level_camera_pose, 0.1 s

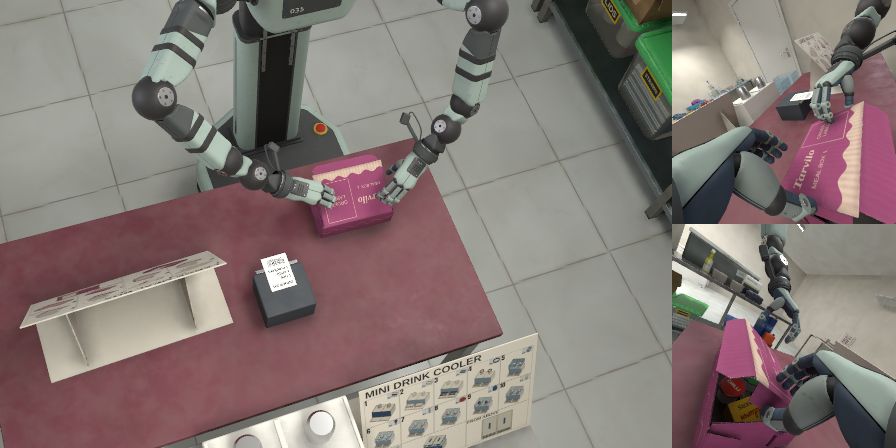R 155 1784 943, 42 88 22, 88 -35 -31, 34, tips 12 16 104, 18 63 106, 4 63 105, -11 63 102. L 308 1752 965, -45 89 6, 32 10 94, 64, tips 12 -1 104, 18 -78 105, 3 -77 105, -11 -78 102. Base. Camera 1876, 10 90 44, 99 -11 0
R539946486542588522588465469034t500500500i500500500m500500500r500500500 L577938491455589506532510594064t500500500i500500500m500500500r500500500 B500500500

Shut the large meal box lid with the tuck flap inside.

R539946486542588522588465469032t501501501i500498499m500499501 L577937490454588513523498597065t500501500
